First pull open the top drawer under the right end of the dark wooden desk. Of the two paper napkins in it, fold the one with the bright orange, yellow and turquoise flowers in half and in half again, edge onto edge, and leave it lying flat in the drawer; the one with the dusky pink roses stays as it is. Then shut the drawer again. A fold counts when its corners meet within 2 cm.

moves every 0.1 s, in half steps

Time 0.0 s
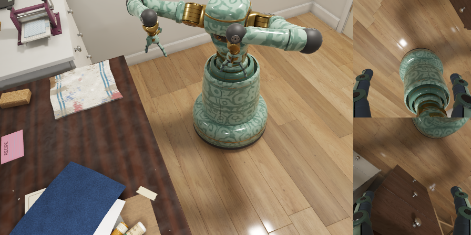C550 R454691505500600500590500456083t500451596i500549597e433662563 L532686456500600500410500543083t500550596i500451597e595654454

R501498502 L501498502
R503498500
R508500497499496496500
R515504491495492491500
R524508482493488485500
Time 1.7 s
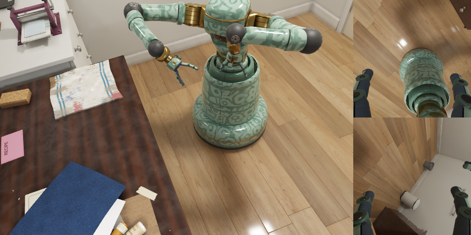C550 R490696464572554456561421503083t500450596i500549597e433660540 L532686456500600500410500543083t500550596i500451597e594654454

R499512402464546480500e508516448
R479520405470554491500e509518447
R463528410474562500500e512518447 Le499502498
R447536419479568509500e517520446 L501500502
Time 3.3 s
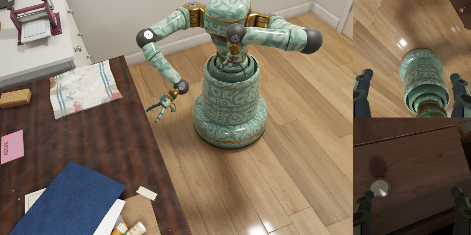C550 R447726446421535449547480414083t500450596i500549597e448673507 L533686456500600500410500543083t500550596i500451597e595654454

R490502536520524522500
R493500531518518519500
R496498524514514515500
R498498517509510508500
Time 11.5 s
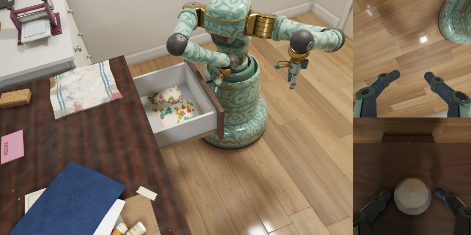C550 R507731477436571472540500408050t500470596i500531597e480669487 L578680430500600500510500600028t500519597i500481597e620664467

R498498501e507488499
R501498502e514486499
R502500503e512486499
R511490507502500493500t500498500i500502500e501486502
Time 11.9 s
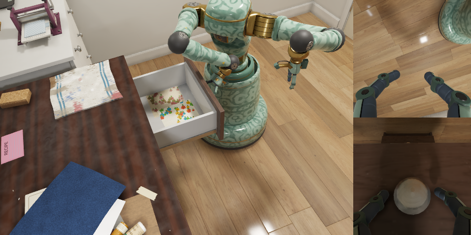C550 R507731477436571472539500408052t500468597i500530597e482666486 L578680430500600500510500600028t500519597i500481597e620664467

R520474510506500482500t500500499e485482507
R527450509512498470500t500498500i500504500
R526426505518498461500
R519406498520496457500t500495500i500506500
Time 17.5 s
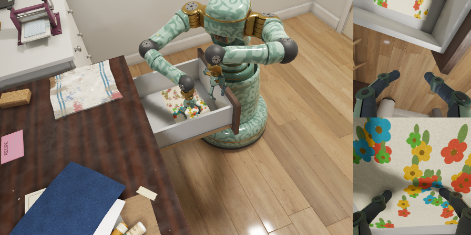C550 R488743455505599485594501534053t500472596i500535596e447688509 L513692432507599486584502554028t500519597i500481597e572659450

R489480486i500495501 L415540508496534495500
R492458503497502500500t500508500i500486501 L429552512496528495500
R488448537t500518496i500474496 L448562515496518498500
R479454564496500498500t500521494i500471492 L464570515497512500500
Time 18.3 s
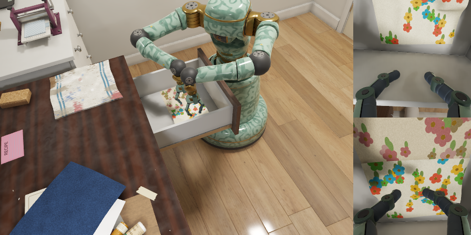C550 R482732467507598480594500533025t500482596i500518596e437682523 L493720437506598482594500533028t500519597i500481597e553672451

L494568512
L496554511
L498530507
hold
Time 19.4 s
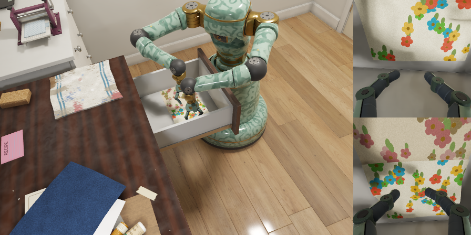C550 R482732468507598480594500533027t500481597i500519597e437682523 L492732438506598482594500533028t500519597i500481597e552678451

hold
R503518500 L509516508500496500500
R507536499 L514534515500492500500
R507542499 L511542514500492500500
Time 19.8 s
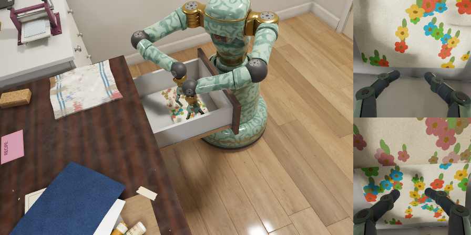C550 R482737467507598480594500533028t500481597i500519597e438684522 L494736440507598482593500537028t500519597i500481597e552680451

R506538501 L507538509500494500500
R504532502 L505532506500496500500
R503526500 L502526503
R501514502 L501516502
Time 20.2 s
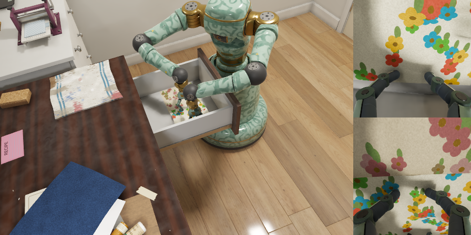C550 R483743467507598480594500533027t500481596i500519596e439688522 L494743441508598482592500539027t500519597i500481597e552684452

hold
R501506502501502502500
Li500499500
Rt500499500
R500506503
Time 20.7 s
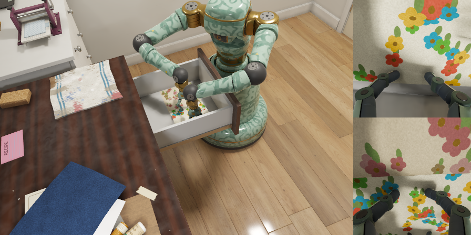C550 R483743467506598480595501533028t500481596i500519596e439688521 L494743441508598482592500539028t500519597i500481597e552684452

R500506503500498500500 L502502496500502500500
R501504504500496500500i500501502 L502502493500504500500
Rt500500501i500500501 L503502490500506500500
R501504504503496500500t500506499i500493499 L503502490
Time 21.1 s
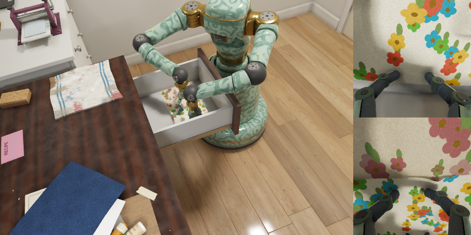C550 R483743467507598480594501534027t500480596i500518596e439688522 L494743439507598482593500536027t500520596i500481596e552684452

Rt500511497i500486496 Li500498501
R501504504t500510498i500488497 L503502498500502500500
R502502503500500500500t500505499i500494499 Lt500500499
Rt500501501i500500501
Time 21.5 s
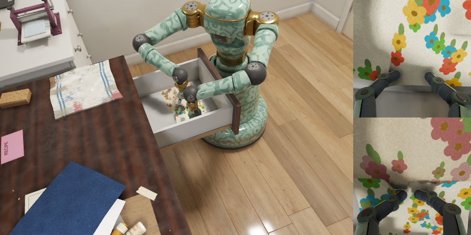C550 R483743468507598480593501536007t500489594i500507594e439688522 L494743439507598482594500535027t500520596i500482596e552684452

Rt500490503i500512504 L503502500i500497501
Rt500488503i500512503 Lt500500501
Rt500487503i500511502 Lt500500501
Rt500488502i500510502
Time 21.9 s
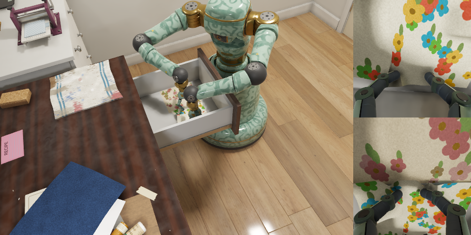C550 R483743468507598480593501536021t500483596i500515596e439688522 L494743439507598482594500535027t500519596i500481596e552684452

Ri500509501 Li500497501
R500504503t500490501i500508501
Ri500508501 Li500496501
Ri500508501
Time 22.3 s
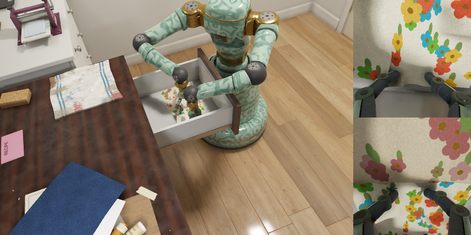C550 R483743468507598480593501536028t500479596i500518596e439688522 L494743439507598482594500535027t500519596i500481596e552684452

hold
Ri500508502 Li500496502
Rt500495502
Rt500496502
hold
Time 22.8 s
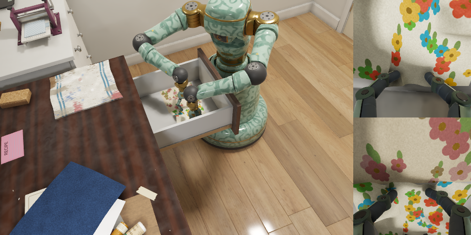C550 R483743468507598480593501536031t500478597i500520596e439688522 L494743439507598482594500535027t500520596i500482597e552684452

Rt500497501
L503502500500500500500i500495501
R501490502t500498501i500505502 L503488500
R501472502 L503468500
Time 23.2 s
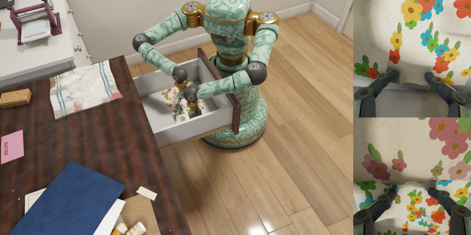C550 R483742468507598481593500536037t500476598i500524598e438687522 L494742439507598482594500535031t500520597i500478597e552684452

R501454502t500502499i500500501 L501452502i500499500
R502448503t500504499i500495499 L502448503i500502500
R501462502 L501462502i500503499
R501484502
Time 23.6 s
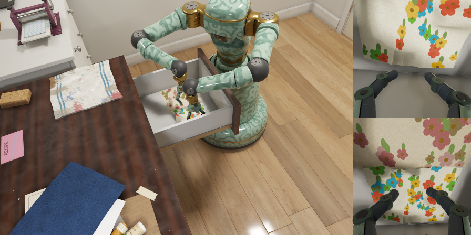C550 R483733468507598481593500536030t500480597i500521598e438683522 L494733439507598482594500535029t500520597i500480597e553679451

Ri500498499
R501498502
hold
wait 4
R504514495501502502500 L501514502500502500500
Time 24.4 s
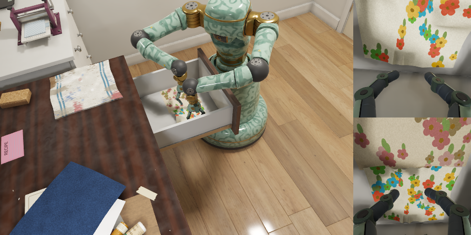C550 R483733468507598481593500536028t500480597i500519597e438683522 L494733439507598482594500535028t500520597i500480597e553679451

R504530489501504502500 L498528501
R504536489 L497534500500502500500
R504534495503502500500 L498532501
R503528498 L501528502
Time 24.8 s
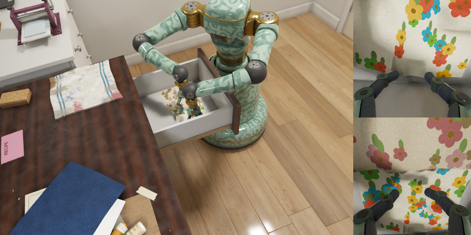C550 R483740466506598482594500534028t500480597i500519597e439687520 L493740439507598482594499534028t500520597i500480597e552683452

R503524500500500500500 L501522502
R501514502 L501512502
hold
R501504502
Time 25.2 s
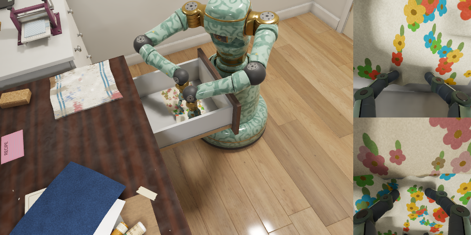C550 R484743466506598482594501534028t500480597i500519596e440688520 L493743439507598482594500534028t500520597i500480597e551684452

hold
Rt500501500
L502502499
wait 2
Li500500501
R501502502t500506500i500496501 Lt500495500i500504501
Rt500505500
Rt500506500i500495500 Lt500495500i500505500
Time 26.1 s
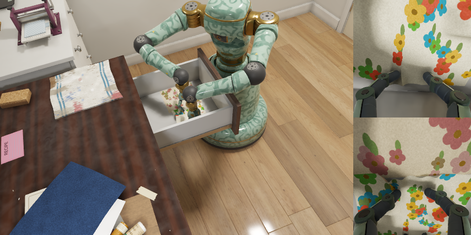C550 R484743466506598482594500534024t500483597i500519597e440688520 L493743439507598482594500534024t500517597i500482597e551684452

Rt500506500i500495500 L503504500500502500500t500495500i500505500
Rt500506500i500495500 Lt500495500i500505500
Rt500506500i500495500 L504502502500500500500t500495500i500505500
Rt500506500i500495500 Lt500494500i500505500
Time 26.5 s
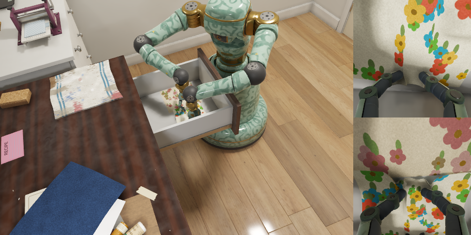C550 R483743466506598482594501534015t500488597i500514597e440688520 L493743439507598482594500533016t500512597i500485597e552684452

Rt500506500i500495500 Lt500494500i500505500
Rt500507499i500495500 Lt500494500i500505500
Rt500507499i500495500 Lt500494500i500505500
Rt500506500i500495500 Lt500494500i500505500
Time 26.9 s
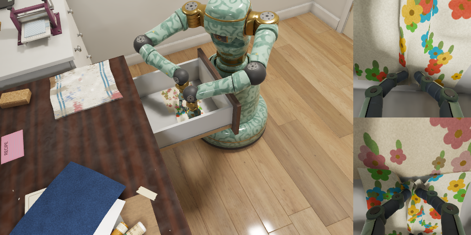C550 R484743466506598482594501534004t500494596i500509597e440688520 L494743439507598482594500533005t500507597i500491597e552684452

Rt500505500i500495500 Lt500494500i500505500
Rt500505500i500495500 Lt500494500i500505500
Rt500506500i500494500 Lt500494500i500506500
Rt500506499i500493499 Lt500494499i500507499
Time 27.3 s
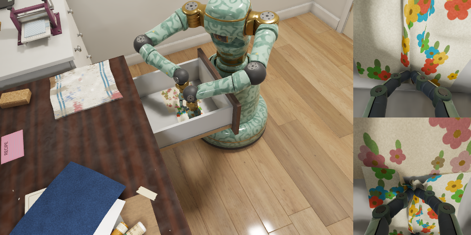C550 R484742466506598482594501534000t500497598i500507598e440688520 L494743439507598482594500533000t500502598i500494598e552684452

Rt500506497i500491497 Li500508499
Rt500511494i500484492 Lt500494497i500507497
Lt500489494i500514493
Rt500512494 Li500515492
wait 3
R501490502t500515492i500480489e499490496 L501496502t500486492i500519489
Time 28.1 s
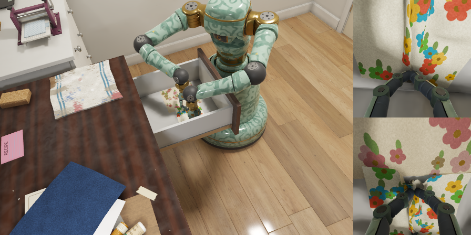C550 R484742466506598482594500534000t500497598i500507598e440688520 L493743439506598482594500533000t500501598i500496598e552684452

R501478502i500479489 L501488502i500520488
R501478502i500478488 L503480500t500485491
Rt500512494i500483492 L504476502
Rt500509496i500487495 L502486503
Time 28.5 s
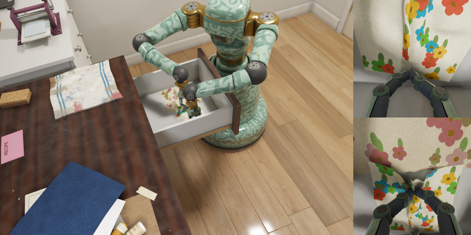C550 R483740466506598482594500534000t500497598i500507598e439686519 L494740439507598482594500533000t500501597i500495598e552683451

hold
L501498502t500501499i500504499
hold
hold
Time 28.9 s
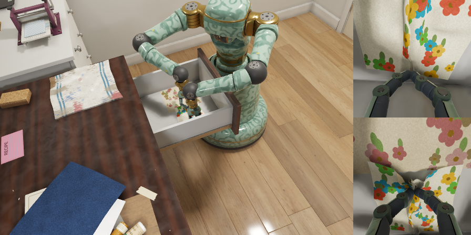C550 R483740466506598482594500534000t500497598i500507598e439686519 L493739439507598482594500533000t500503597i500495599e552682451

Lt500497498i500507497
hold
Lt500496498
Li500507497
Lt500495498
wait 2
Lt500496498
Li500506497
Lt500497498
Lt500496498
Li500508496
L500496503501500502500t500496498i500507497
L498494507504500502500t500502499i500500498
L496492511507500502500t500510499i500492499
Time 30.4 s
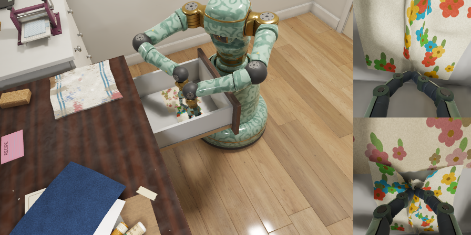C550 R483740466506598482594500534000t500497598i500507598e439686519 L493739439506598483594500533000t500504597i500496597e552682451

L494492515510500503500t500512500i500488500
L495494514508500504500t500508500i500491500
Lt500505500i500493500
hold
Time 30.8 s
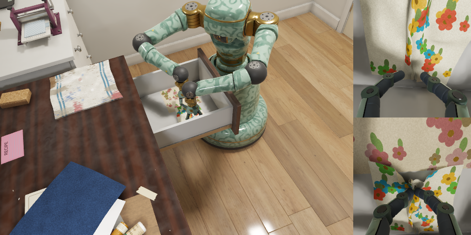C550 R483740466506598482594500534000t500497598i500507598e439686519 L492738441504599488594500533018t500515596i500486597e552683451

Li500498500
L501502502
L501512502
L501522502
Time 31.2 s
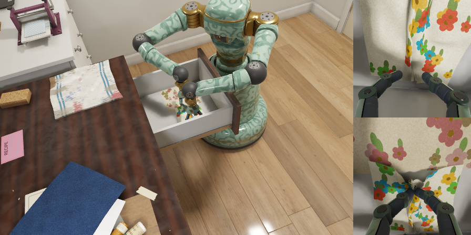C550 R483740466506598482594500534000t500497598i500507598e439686519 L492739442504599488594500533021t500516596i500484597e552683451

L501526502
L501520502
hold
L503502500
